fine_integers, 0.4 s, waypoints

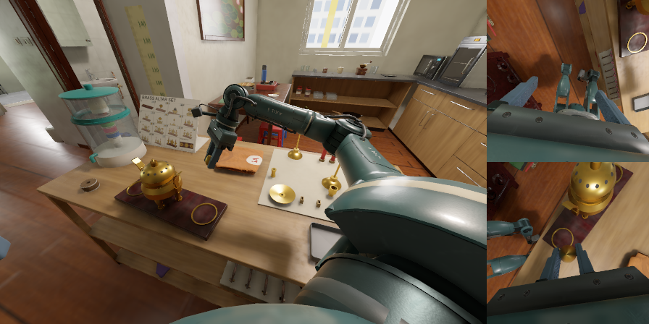R 495 -219 218, 9 46 -88, 98 -20 0, 29. L 314 160 355, 0 0 -100, 0 -100 0, 110. Base. Head -37 36. Camera 99 -53 519, 65 -49 -59, -60 -80 0
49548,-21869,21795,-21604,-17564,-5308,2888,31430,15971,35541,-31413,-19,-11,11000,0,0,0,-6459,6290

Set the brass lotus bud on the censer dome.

58878,-12565,25047,-21590,-17641,-5353,2231,31418,15980,35545,-31422,-20,-6,11000,-15,-11,0,-6437,6292
